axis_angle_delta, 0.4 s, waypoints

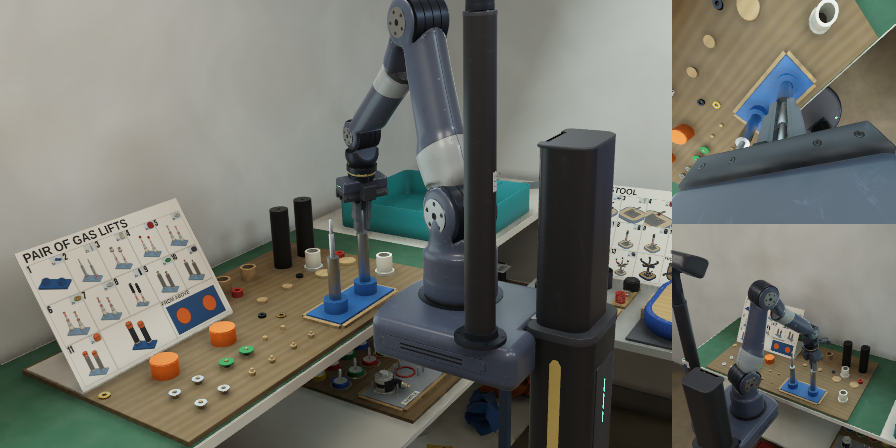R 401 -153 1014, 10 -6 -99, -49 -87 0, 12. Base. Camera -616 1249 1589, 58 -75 -31, -80 -60 -6

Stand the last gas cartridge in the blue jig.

position: -0.1 0.0 -3.2; gripper: 0.0
base: 0.0 0.0 0.0
